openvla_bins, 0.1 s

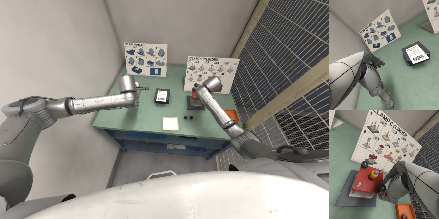R 299 -104 829, 1 58 81, 45 -72 52, 14, tips 15 29 134, 17 72 135, 7 47 72, -11 44 64. L -173 -86 731, 0 58 81, 16 80 -57, 104, tips 9 10 133, 25 -112 135, 6 -113 135, -11 -113 131. Base. Camera 755, 0 -58 -82

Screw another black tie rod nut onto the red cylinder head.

129 128 128 127 104 92 40 128 128 128 128 128 128 128 128 129 128 128 129 128 128 128 128 128 128 255 128 128 128 128 128 128 128 128 128 128 128 128 128 128 128
